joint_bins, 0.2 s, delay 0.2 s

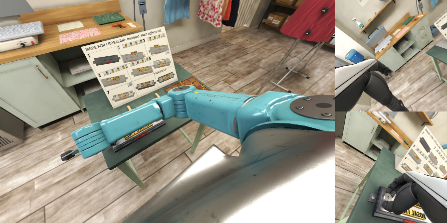R joints 63 10 -83 104 22 -111 104, 440 -14 41, 0 0 -100, 91 -41 0, 20, tips 15 28 124, 24 63 125, 6 62 125. L joints 104 56 -50 94 75 -105 30, 504 353 420, 0 0 -100, -100 0 0, 96, tips 15 12 123, 21 -106 124, 4 -106 125. Torso joints 331. Base. Head -38 52. Camera 119 -46 520, 49 -38 -79, -61 -79 0

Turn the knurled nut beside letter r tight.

142 155 119 134 153 202 53 89 128 123 128 128 133 128 128 135 128 128 128 128 128 128 128 128 255 128 128 128 128 128 128 128 128 128 128 128 128 128 128 128
